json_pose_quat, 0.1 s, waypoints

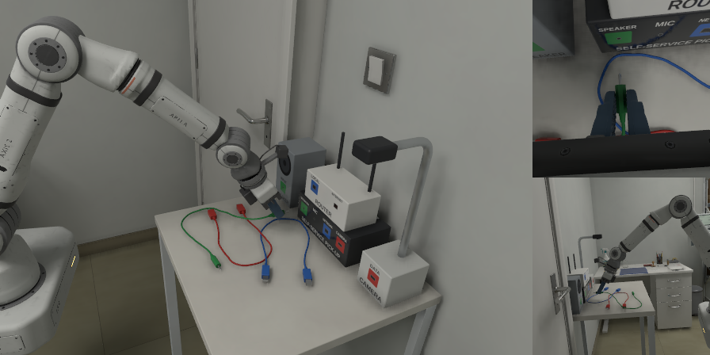R 684 42 55, 50 13 -86, 25 -97 0, 11. Camera 476 -758 605, 19 85 -48, 98 -19 4
{"arm": {"position": [0.684, 0.042, 0.055], "rotation": [0.035, -0.956, -0.121, -0.265], "gripper": 0.011}}

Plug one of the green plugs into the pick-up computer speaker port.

{"arm": {"position": [0.695, 0.045, 0.055], "rotation": [0.034, -0.957, -0.116, -0.264], "gripper": 0.000}}
